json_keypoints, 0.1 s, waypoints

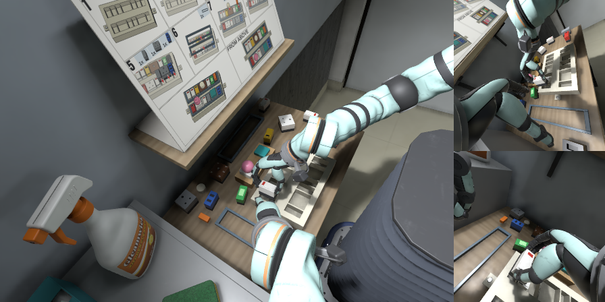R 424 134 95, -9 32 -94, 100 3 -9, 40, tips 13 12 104, 18 64 105, 4 64 105. L 350 253 173, 0 0 -100, -71 71 0, 81, tips 13 10 103, 18 -89 104, 3 -90 105. Base. Camera 269 408 671, 43 -44 -79, -82 -56 -14
{"right": {"points": [434.9, 95.4, 208.4, 394.1, 133.1, 97.9, 453.5, 134.8, 92.6], "thumb": [12.9, 11.8, 104.4], "index": [18.1, 63.8, 105.2], "middle": [3.8, 64.2, 105.1]}, "left": {"points": [349.6, 253.7, 292.8, 314.0, 288.9, 172.7, 385.3, 217.9, 172.9], "thumb": [12.8, 10.3, 103.3], "index": [17.8, -89.0, 104.3], "middle": [3.4, -89.5, 105.3]}, "base": [0.0, 0.0, 0.000]}

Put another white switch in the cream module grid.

{"right": {"points": [434.8, 96.2, 207.3, 401.5, 133.3, 95.9, 446.5, 134.7, 92.0], "thumb": [13.7, 32.4, 100.7], "index": [17.2, 50.6, 102.3], "middle": [4.1, 55.9, 103.1]}, "left": {"points": [349.9, 253.2, 292.7, 313.7, 288.7, 172.9, 385.7, 218.5, 172.6]}, "base": [0.2, -0.9, 0.001]}
